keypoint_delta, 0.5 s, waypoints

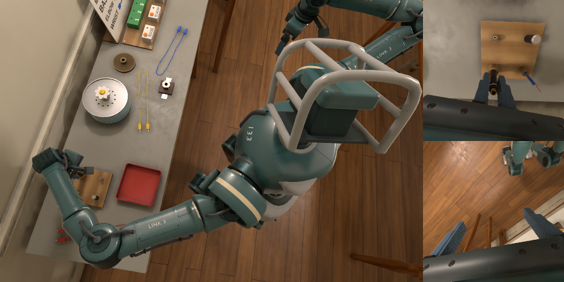R 357 726 594, 0 100 0, -65 0 -76, 110. L -366 948 149, 0 100 1, -36 1 -93, 15. Base. Camera 1026, 11 95 29, 99 -12 0

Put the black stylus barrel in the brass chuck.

R500500500 L500484500505500514495500486 B500500500
